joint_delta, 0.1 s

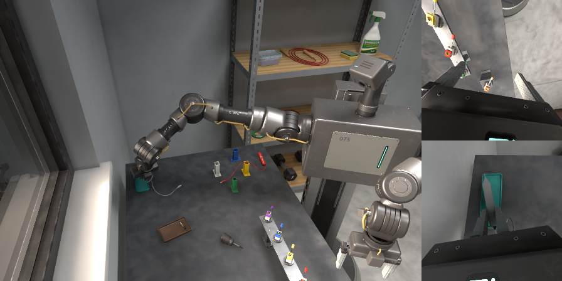R joints -18 103 -21 69 -72 -4 27, 182 -866 69, -38 -39 -84, -71 70 0, 17. L joints 131 -12 -133 85 -40 44 -169, 527 -23 208, 0 0 -100, 0 100 0, 110. Torso joints 667. Base. Camera 1071 -319 975, -79 -20 -58, -24 97 -1

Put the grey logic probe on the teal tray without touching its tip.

R367499590464521510510483 L500501500501500500500500 B500500500
